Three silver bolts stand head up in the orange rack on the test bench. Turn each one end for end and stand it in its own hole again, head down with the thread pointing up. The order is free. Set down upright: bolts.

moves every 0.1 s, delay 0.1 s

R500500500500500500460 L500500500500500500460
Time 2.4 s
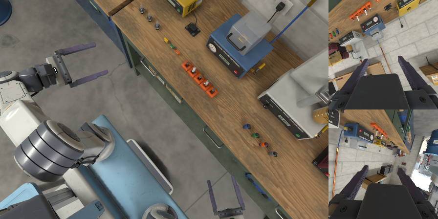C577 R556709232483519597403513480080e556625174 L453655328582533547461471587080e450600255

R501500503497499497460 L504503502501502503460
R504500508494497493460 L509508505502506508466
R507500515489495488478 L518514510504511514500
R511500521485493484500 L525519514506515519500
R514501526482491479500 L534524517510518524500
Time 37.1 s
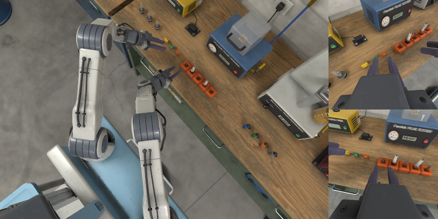C577 R519750359555558560573500432024e490658273 L504747390576564513517500402025e450647339

hold
hold
hold
hold
hold
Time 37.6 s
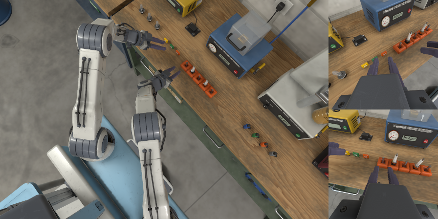C577 R519750359555558560573500432024e490658273 L504747390576564513517500402025e450647339

done
